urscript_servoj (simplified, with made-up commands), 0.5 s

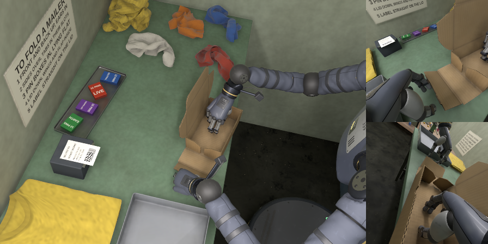R joints 33 20 -33 90 58 -79 -41, 526 -75 17, 1 -1 -100, 27 96 0, 35, tips 15 22 124, 24 71 125, 6 73 125, -10 40 66, -22 39 59. L joints 31 51 -41 103 61 -55 33, 529 204 44, -13 -38 -91, -98 17 7, 35, tips 15 -22 124, 24 -71 125, 6 -73 126, -10 -40 66, -22 -39 60. Torso joints 690. Base. Camera 397 848 1246, 17 -58 -80, -92 -38 7
right: servoj([0.5673, 0.3555, -0.5690, 1.5703, 1.0188, -1.3816, -0.7215])
right: rq_move(163)
right: set_thumb([0.015, 0.022, 0.124])
right: set_index([0.024, 0.071, 0.125])
right: set_middle([0.006, 0.073, 0.125])
right: set_ring([-0.010, 0.040, 0.066])
right: set_little([-0.022, 0.039, 0.059])
left: servoj([0.5373, 0.8893, -0.7123, 1.7977, 1.0635, -0.9649, 0.5824])
left: rq_move(162)
left: set_thumb([0.015, -0.022, 0.124])
left: set_index([0.024, -0.071, 0.125])
left: set_middle([0.006, -0.073, 0.126])
left: set_ring([-0.010, -0.040, 0.066])
left: set_little([-0.022, -0.039, 0.060])
set_torso([0.690])
set_base([0.000, 0.000, 0.0000])

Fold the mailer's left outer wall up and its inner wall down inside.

right: servoj([0.5597, 0.3505, -0.5835, 1.5339, 1.0031, -1.3719, -0.7368])
right: rq_move(133)
right: set_thumb([0.016, 0.018, 0.125])
right: set_index([0.025, 0.082, 0.127])
right: set_middle([0.007, 0.075, 0.126])
right: set_ring([-0.010, 0.041, 0.066])
right: set_little([-0.021, 0.039, 0.059])
left: servoj([0.5406, 0.8619, -0.7210, 1.8179, 1.0535, -0.9354, 0.5478])
left: rq_move(154)
left: set_index([0.027, -0.077, 0.125])
left: set_middle([0.007, -0.072, 0.126])
left: set_little([-0.021, -0.039, 0.060])
set_torso([0.689])
